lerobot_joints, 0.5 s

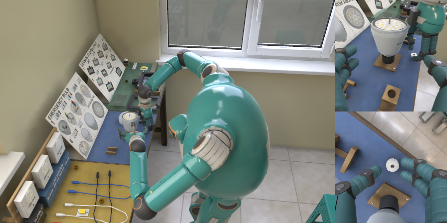R joints 53 72 -63 116 -108 75 107, 371 -287 29, 1 1 -100, -64 77 0, 29, tips 0 -24 145, 12 23 146, -12 22 146. L joints 48 29 -60 109 -144 30 -78, 408 -146 126, 32 -88 -36, -94 -34 -2, 105, tips 0 62 145, 12 -61 147, -12 -61 147. Torso joints 484. Base. Camera 25 1084 1244, 13 -77 -62, -99 -15 -2
{"right_j1.pos": 52.6, "right_j2.pos": 72.0, "right_j3.pos": -63.5, "right_j4.pos": 116.2, "right_j5.pos": -107.6, "right_j6.pos": 75.0, "right_j7.pos": 106.8, "right_grip.pos": 23, "right_thumb_x.pos": 0.0, "right_thumb_y.pos": -23.9, "right_thumb_z.pos": 145.1, "right_index_x.pos": 11.5, "right_index_y.pos": 22.8, "right_index_z.pos": 146.2, "right_middle_x.pos": -11.5, "right_middle_y.pos": 22.5, "right_middle_z.pos": 146.5, "left_j1.pos": 47.8, "left_j2.pos": 29.5, "left_j3.pos": -60.3, "left_j4.pos": 108.8, "left_j5.pos": -143.5, "left_j6.pos": 29.6, "left_j7.pos": -77.7, "left_grip.pos": 83, "left_thumb_x.pos": 0.0, "left_thumb_y.pos": 61.6, "left_thumb_z.pos": 145.4, "left_index_x.pos": 11.5, "left_index_y.pos": -60.6, "left_index_z.pos": 146.6, "left_middle_x.pos": -11.5, "left_middle_y.pos": -60.6, "left_middle_z.pos": 146.6, "t1.pos": 484.2, "forward.pos": 0.0, "left.pos": 0.0, "turn_left.pos": 0.0}

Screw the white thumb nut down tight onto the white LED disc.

{"right_j1.pos": 51.6, "right_j2.pos": 71.0, "right_j3.pos": -64.1, "right_j4.pos": 115.0, "right_j5.pos": -109.1, "right_j6.pos": 74.0, "right_j7.pos": 106.6, "right_grip.pos": 19, "right_thumb_x.pos": 0.0, "right_thumb_y.pos": -20.9, "right_thumb_z.pos": 144.1, "right_index_x.pos": 11.5, "right_index_y.pos": 20.8, "right_index_z.pos": 145.1, "right_middle_x.pos": -11.5, "right_middle_y.pos": 19.4, "right_middle_z.pos": 145.4, "left_j1.pos": 47.8, "left_j2.pos": 29.5, "left_j3.pos": -60.3, "left_j4.pos": 108.8, "left_j5.pos": -143.5, "left_j6.pos": 29.5, "left_j7.pos": -77.7, "left_grip.pos": 80, "left_thumb_x.pos": 0.0, "left_thumb_y.pos": 58.6, "left_thumb_z.pos": 145.4, "left_index_x.pos": 11.5, "left_index_y.pos": -56.6, "left_index_z.pos": 146.6, "left_middle_x.pos": -11.5, "left_middle_y.pos": -56.6, "left_middle_z.pos": 146.6, "t1.pos": 484.1, "forward.pos": 0.0, "left.pos": 0.0, "turn_left.pos": 0.0}
